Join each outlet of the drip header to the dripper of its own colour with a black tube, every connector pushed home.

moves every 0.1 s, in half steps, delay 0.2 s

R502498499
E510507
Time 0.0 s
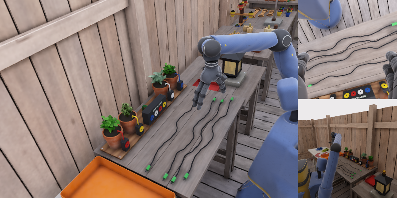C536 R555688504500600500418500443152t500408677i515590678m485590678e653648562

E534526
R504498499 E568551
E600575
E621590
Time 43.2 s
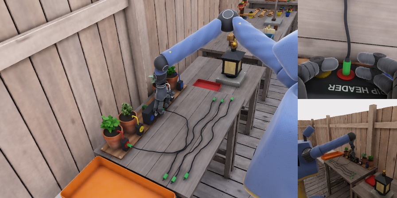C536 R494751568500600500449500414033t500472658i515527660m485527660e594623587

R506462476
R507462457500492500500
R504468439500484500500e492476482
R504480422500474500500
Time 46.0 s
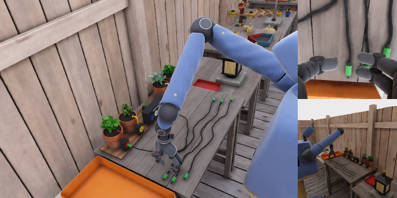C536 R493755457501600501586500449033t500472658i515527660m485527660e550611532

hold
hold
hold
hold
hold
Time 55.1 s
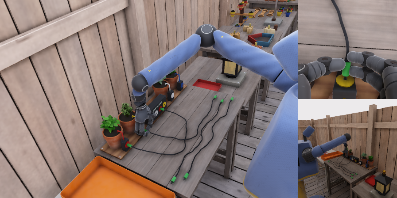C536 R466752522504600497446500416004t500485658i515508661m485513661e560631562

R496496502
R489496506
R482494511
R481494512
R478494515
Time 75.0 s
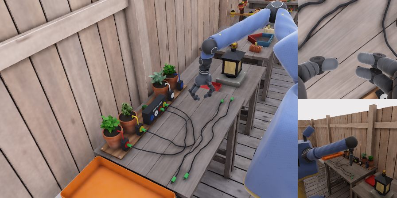C536 R558741578491600497403491478033t500472658i515527660m485527660e664626607

R582510502501538493500e567522501
R577522508501538493500e561526502
R566532514501536493500e554530503
R553538516500538494500e537530501
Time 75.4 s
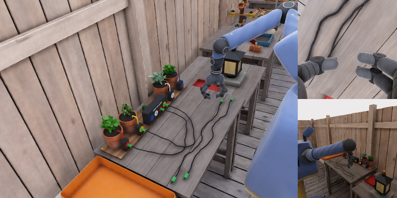C536 R576743579494600500400494506033t500472658i515527660m485527660e679629607

R539540517500538494500
R523536516500536494500
R515530514500532494500
R510524509501524496500
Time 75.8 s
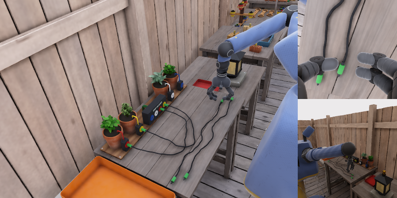C536 R587753583498600500407498536033t500472658i515527660m485527660e688636608

R506516505500516497500
R503506500
R501500499500502500500
hold
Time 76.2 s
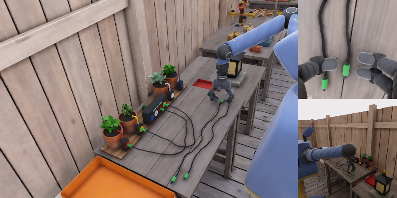C536 R588757585500600500412501548033t500472658i515527660m485527660e688638608

hold
hold
hold
R498496496
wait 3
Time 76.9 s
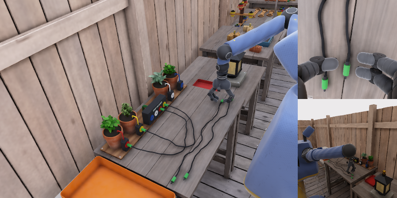C536 R588757585500600500412500548033t500472658i515527660m485527660e688638608

R503506506498498496500t500503500i500499500
R506516511495494493500t500507498i500496499m500496499
R509524517495494493500t500503500i500499500m500499500
R511526518497496494500t500506498i500496499m500496499e492510503
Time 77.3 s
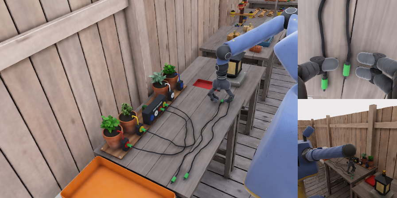C536 R589758586502600499412503547031t500473658i515527660m485527660e687638609

R509524514498498496500t500508496i500493497m500493497
R507516507t500509496
R504508501t500495502i500501501m500501501
hold
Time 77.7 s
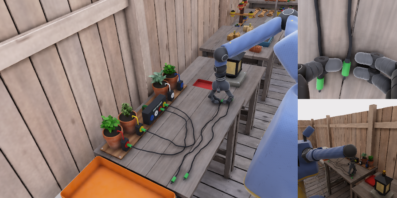C536 R591764590506600496411507544017t500481655i515521658m485521658e685640609

Rm500505503
Ri500504503m500505503
Ri500504503m500505503
hold
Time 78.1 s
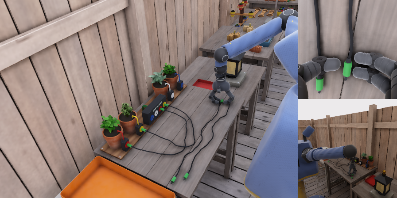C536 R591764590506600496411507545024t500475658i515522659m485521658e685641610

Rt500502500i500502502m500503502
R499502499t500506500i500496501m500497501
Rm500496501
Ri500496501
Rt500503501i500496501m500496501
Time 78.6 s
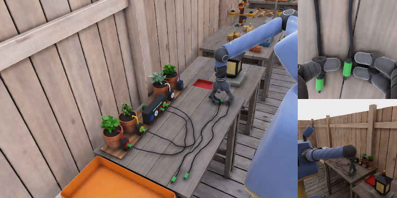C536 R591764590506600497411507545023t500477658i515522659m485522659e686641610

R503504497i500496501m500496501
Rt500503500i500496501m500496501
Rt500504500i500496501m500496501
Rt500499500i500496501m500499501
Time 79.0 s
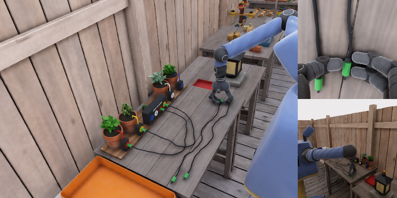C536 R591764590505600497411506545013t500482659i515517659m485517659e686641610

Rt500499499i500495500m500501500
R501502496i500495500m500502500
Ri500495500
Ri500496500m500501501
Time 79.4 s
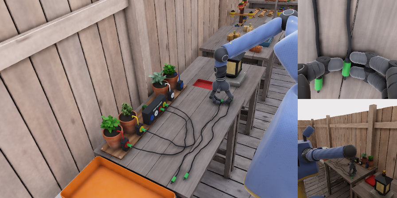C536 R591764590505600497411506545010t500481659i515513660m485515659e686641610

Ri500496501
Ri500496501
Ri500495500m500501501
Rt500507497i500496498m500497499
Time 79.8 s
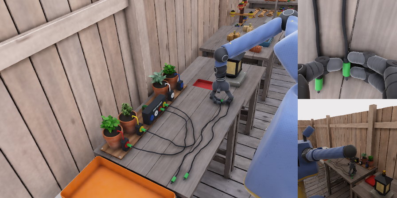C536 R591764590506600496411507545010t500480659i515509660m485516659e685641610

R503502497t500518490i500488492m500488494
Rt500526483i500481487m500481489
Rt500526482i500479486m500479488
Rt500525483
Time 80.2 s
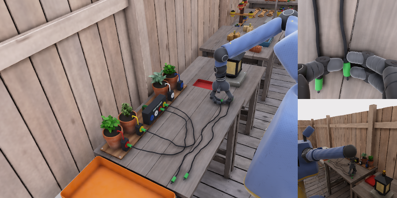C536 R591764590506600496411507545007t500482658i515508660m485516659e685641610

hold
R500494497i500478486m500479489
R500486497
R500472497500496500500
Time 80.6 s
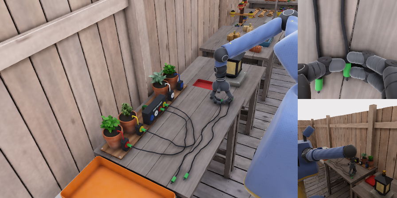C536 R591764590506600496411507545004t500485657i515508660m485515659e686641610

R498460496500492500500t500522485i500479487m500481490
R496452496500482500500t500520488i500481489m500484492
R489446498501472501500t500519489i500482490m500485492e497472492
R473444497501468501500t500519488i500482489e483464492
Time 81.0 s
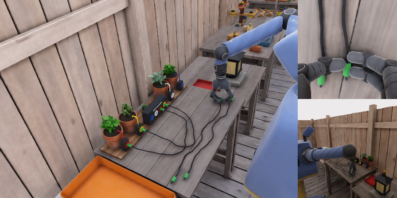C536 R591760590506600496410507542003t500485657i515509660m485514659e687639609

R456444498501464501500e464462494
R439454501500462500500
R426470500500464500500
R421484501501464501500t500520486i500480487m500483490
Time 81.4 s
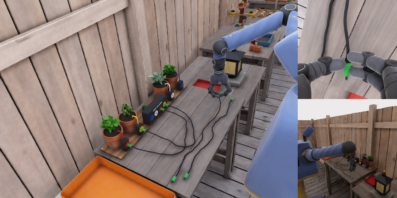C536 R585749590505600499402505520004t500485658i515509661m485514660e683631607

R418492501500464503500t500519487i500481488m500484491
R419496499500464503500t500520486i500480487m500483490e426488498
R418498501500462503500t500520487m500483491e426488495
R418496501500462503500e426494495
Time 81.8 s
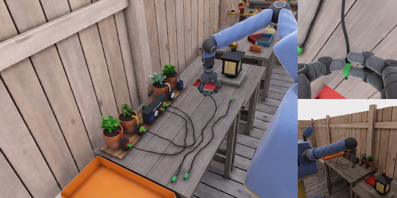C536 R567745591505600500401505490004t500485658i515509661m485514660e662626607

R418498501500464503500t500523484i500478486m500481489e429496495
R417500502500464503500t500525482i500476484m500479487e430496493
R420502505500464503500t500526481i500475483m500478487e432500492
R421506506500462503500e435504491
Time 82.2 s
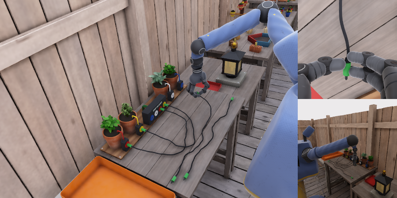C536 R551745592504600501406504466003t500485658i515509661m485514660e649624606

R427512509500462503500e440506491
R440516513500464503500e449510494
R448518515499464504500e459512495
R460520514499464504500
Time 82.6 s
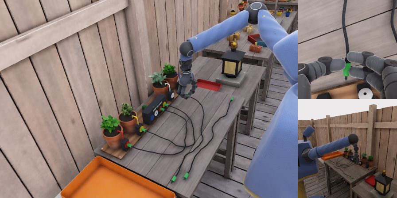C536 R534747594503600501419503441003t500485658i515508661m485513660e634623603

R469518513500466503500
R476512511500472503500
R483510506501482501500t500524483i500478485m500480488
R492506503501490501500t500521486i500480487m500483490
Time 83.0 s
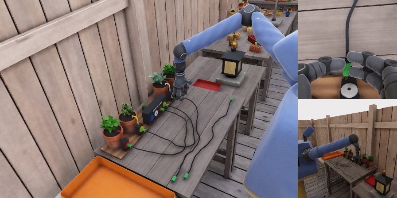C536 R525751597501600500437501422003t500485658i515508661m485513660e626625602

Rt500520487i500481488m500484491
hold
hold
R497492500500504500500
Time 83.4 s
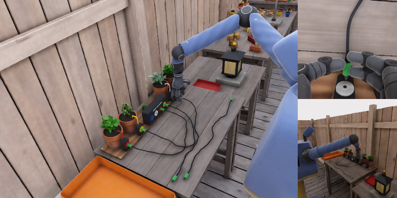C536 R522753598500600500445500416003t500485659i515508662m485513660e624626601

R493486502500506500500
R489488503500506500500
R486494506
R486498506500500500500
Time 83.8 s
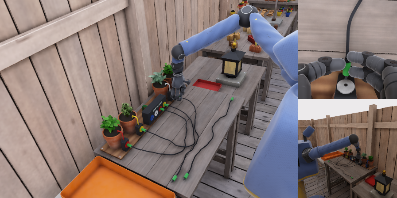C536 R522752599500600500443500418003t500485659i515508662m485513660e624625601

R487498505
R492496503
R493496502
Rt500523485i500479486m500482490
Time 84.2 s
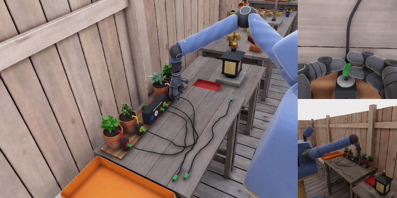C536 R519752601500600500442500418003t500485659i515508662m485513660e621626601

R496496502t500525482i500477484m500480488
Rt500527480i500475482m500478486
hold
R494496500
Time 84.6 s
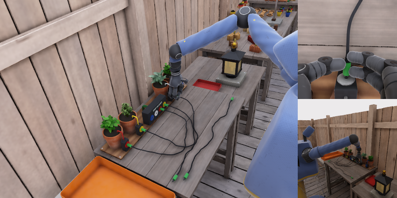C536 R518752601500600500442500418003t500485659i515508662m485514660e621626601

R489496503
R483494506
R481494509e481500494
R476494511
R476494511501492501500
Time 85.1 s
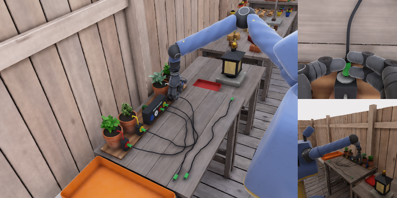C536 R517752602500600500442500418003t500485659i515508662m485513660e619626600

R481494509501486501500
R481494509501490501500
R481494509500496500500
hold
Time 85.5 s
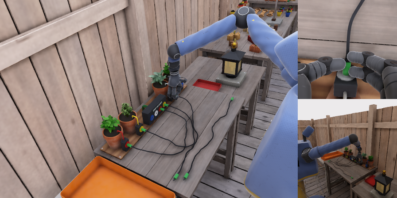C536 R516752603500600500447500415003t500485659i515509662m485513660e618626599

hold
R490494502
R500494497
R503494494
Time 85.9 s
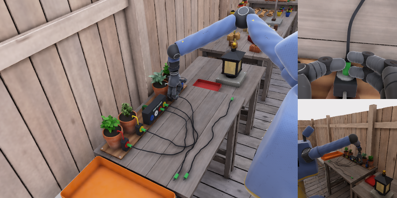C536 R516752603500600500447500415003t500485659i515509662m485513660e617626599

R504494493
hold
R501494493500498500500
hold
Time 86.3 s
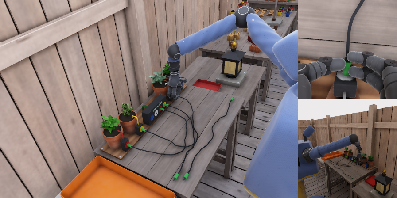C536 R516752603500600500447500415003t500485659i515508662m485513660e619625600

hold
R500496494t500524482i500478485m500481488
R500496497t500510492i500493492m500493494
Rt500494498i500511497m500508499
R500496497t500487501i500518498m500513500
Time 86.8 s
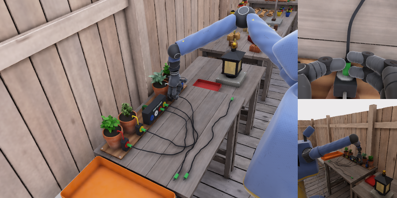C536 R517752603500600500448500415003t500485659i515508662m485513660e619625600

Rt500485502i500518499m500515501
Rt500489501i500512500m500510501
R500498497t500496499i500504500m500503500
Rt500500499
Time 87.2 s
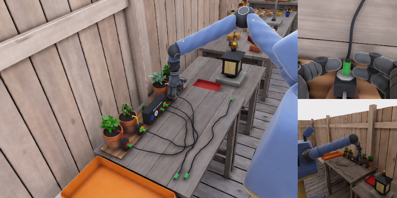C536 R517751603500600500448500415026t500475659i515523660m485523660e619625600

R501488496t500501500
R504472493
R505460480e504478493
R505456462500498500500
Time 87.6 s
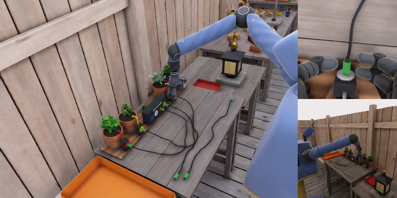C536 R517751602500600500448500415033t500471658i515527660m485527660e619625600

R503462435500490500500
R499472412500482500500i500499501
R497484397499476499500
R494492391499472499500e472484483
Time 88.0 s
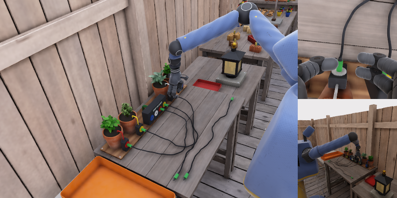C536 R518743595499600500451500413033t500472659i515527660m485527660e621619598

R494496386500468500500
R494498386500466500500
R494498386499466499500
R494498388499468499500e458490478
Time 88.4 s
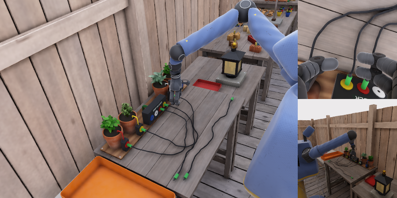C536 R517741573500600501469501405033t500472659i515526660m485527660e616615594

R494498388499468499500e456488474
R496498385499468499500e453490471
R495498384497468500500e452492470
R494496388499468501500
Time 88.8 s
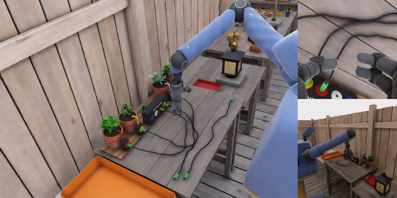C536 R515741549500600501493501400032t500472659i515526660m485527660e607612589

R494498388500468500500
R494498386499466499500
R492498387499468499500e442494457
R492498387499468501500e443490453
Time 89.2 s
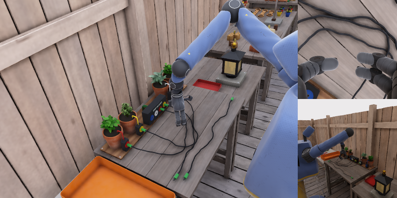C536 R514741525500600501518501402032t500472659i515526660m485527660e595609580

R495498387499468501500e443492450
R495498390499468499500e443496447
R494498388499468499500e441498443
R494498388499468501500e441498437
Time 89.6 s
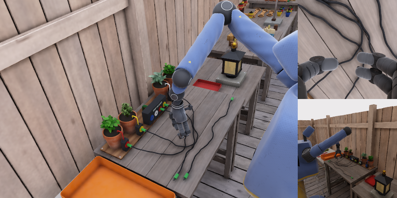C536 R513741501500600501541501409032t500472659i515526660m485527660e582606569

R494504388499468501500e441502437
R491514391499468499500e436510433
R486530400499466499500e435520435
R481544414499466501500
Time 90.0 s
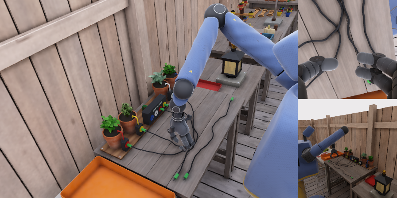C536 R512742477500600501562501421032t500472659i515526660m485527660e569605555

R482550437499468501500
R484548455499470501500
R486540471499478501500
R492530482500484500500
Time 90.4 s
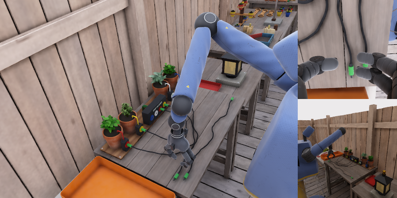C536 R508750459500600501579500439032t500472659i515526660m485527660e555610541

R495516490
hold
R501498499499500501500
hold
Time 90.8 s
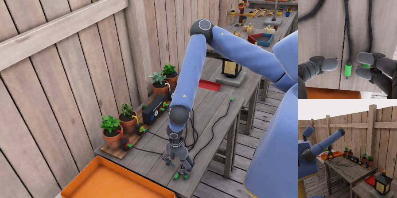C536 R506758455501600501586500449032t500472659i515526660m485527660e550614536

R501498499t500502500i500498500m500499500
R497504494497498494500t500502499i500497499m500498499
R491512489492494488500t500501500i500499500m500499500
R488520486491492486500t500503499i500497499m500497499e486528501
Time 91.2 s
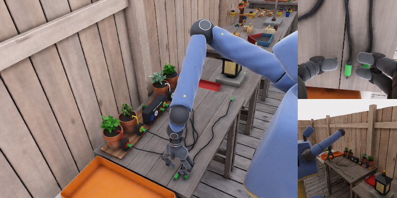C536 R506757455500600500586500449032t500472659i515526660m485527660e550615537

R487524485491492489500t500500501i500499500m500500501
R489522485495496493500t500503499i500497499m500498500
R494518489t500500501i500501500m500500501
R495510493500500500500
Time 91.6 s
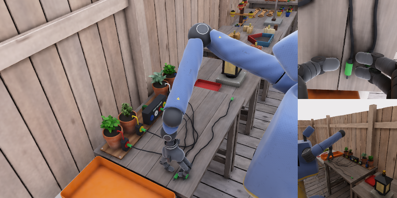C536 R503762452510599494588489454027t500474658i515523660m485525660e547621536

hold
hold
R501502499t500500501i500499500m500498500
R501504499t500503501i500495500m500495500
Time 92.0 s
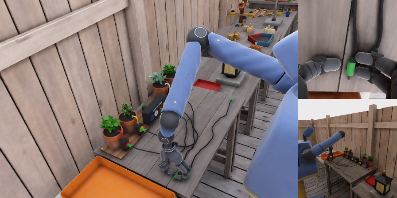C536 R502764451510599494588488455026t500476658i515524660m485525660e546622535

Rm500495500
Rt500503501i500495500m500495500
Rt500502501i500495500m500495500
Rt500502501i500496500m500495500
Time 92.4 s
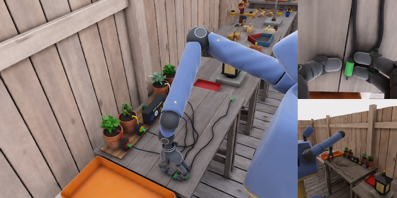C536 R502764451510599494588488454019t500479657i515520660m485521660e546622535

Rt500502501i500496500m500495500
Rt500503501i500496500m500495499
Rt500503501i500496501m500495500
Rt500500501i500496500m500498500
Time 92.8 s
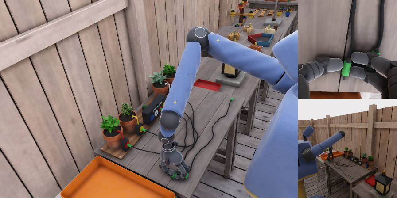C536 R502764451510599494588488455012t500481657i515516660m485515660e546622535

Rt500498501i500495500m500501500
Ri500495500
Ri500495500
Ri500495500
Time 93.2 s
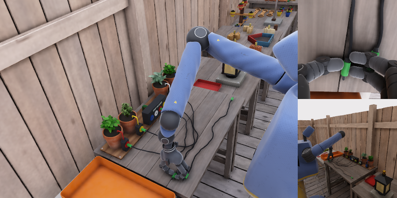C536 R502764451510599494588488455009t500482658i515512660m485514660e546622535

Rt500500501i500499499m500499499
Rt500510496i500492495m500491496
Rt500520489i500484489m500483490
Rt500526483i500478485m500478486
